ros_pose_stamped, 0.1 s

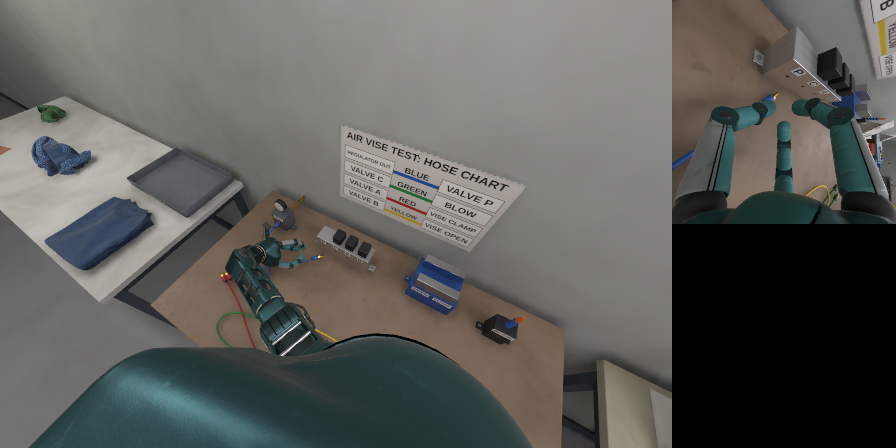R 412 377 91, 69 -48 -54, -27 -87 42, 23, tips 0 -20 153, 17 10 152, -17 10 153. Base. Camera 94 37 846, 52 30 -80, 51 -86 0
pose: {position: {x: 0.4122, y: 0.3766, z: 0.0909}, orientation: {x: 0.877, y: -0.038, z: 0.405, w: 0.256}}
gripper: {position: 0.0231}
thumb: {thumb_x: 0.0000, thumb_y: -0.0199, thumb_z: 0.1526}
index: {index_x: 0.0172, index_y: 0.0099, index_z: 0.1523}
middle: {middle_x: -0.0171, middle_y: 0.0099, middle_z: 0.1526}
base: {forward: 0.0000, left: 0.0000, turn_left: 0.000}

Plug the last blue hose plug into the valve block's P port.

pose: {position: {x: 0.4122, y: 0.3768, z: 0.0873}, orientation: {x: 0.877, y: -0.037, z: 0.404, w: 0.256}}
thumb: {thumb_x: 0.0000, thumb_y: -0.0197, thumb_z: 0.1526}
index: {index_x: 0.0174, index_y: 0.0098, index_z: 0.1522}
middle: {middle_x: -0.0170, middle_y: 0.0102, middle_z: 0.1526}
base: {forward: -0.0002, left: 0.0000, turn_left: 0.000}
